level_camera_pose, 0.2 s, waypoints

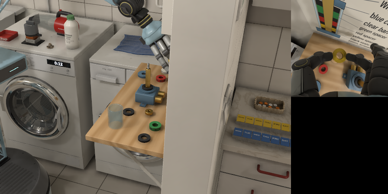R 135 691 1399, 65 74 -19, -9 -17 -98, 36, tips 0 -31 158, 30 100 174, 0 28 160, -30 100 173. Base. Camera 1799, 1 53 85, 100 -2 0
R534673600565574481491483402036t500500500i500500500m500500500r500500500 B500500500

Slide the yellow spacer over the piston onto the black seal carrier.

R525664593564574481491482402021t500505498i500497502m500492497r500495502
